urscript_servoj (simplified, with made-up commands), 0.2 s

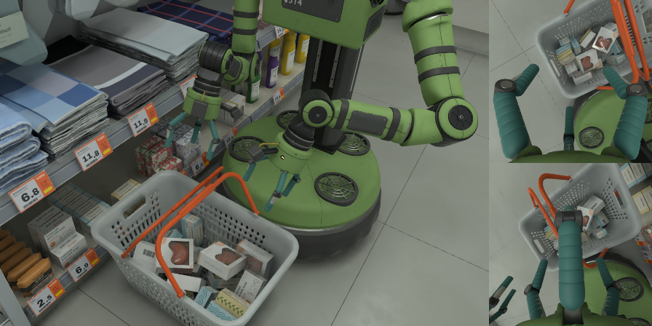R joints 5 -4 -18 121 -11 -102 15, 453 -120 492, 43 -2 -90, -4 -100 0, 102. L joints 35 39 -58 115 -141 78 61, 462 102 474, 35 -22 -91, -4 -98 22, 102. Torso joints 397. Camera 1073 402 1149, -65 -38 -65, -54 84 5
right: servoj([0.0835, -0.0619, -0.3107, 2.1035, -0.1859, -1.7727, 0.2703])
right: rq_move(0)
left: servoj([0.6158, 0.6768, -1.0111, 2.0045, -2.4680, 1.3538, 1.0715])
left: rq_move(1)
set_torso([0.397])

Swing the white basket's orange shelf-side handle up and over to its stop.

halt
